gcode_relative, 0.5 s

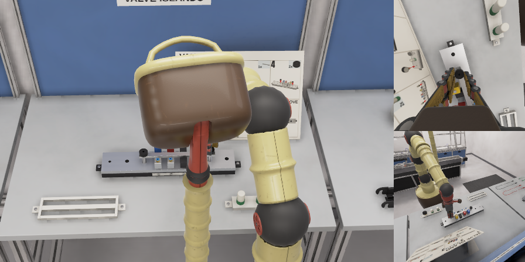R 565 88 101, 0 0 -100, -95 30 0, 25. Base. Camera -616 262 1386, 69 -8 -72, -10 -99 1

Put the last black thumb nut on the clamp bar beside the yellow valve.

G91 G1 X0.7 Y-0.2 Z-0.2 A0.0 B0.0 C-7.9 S40.0
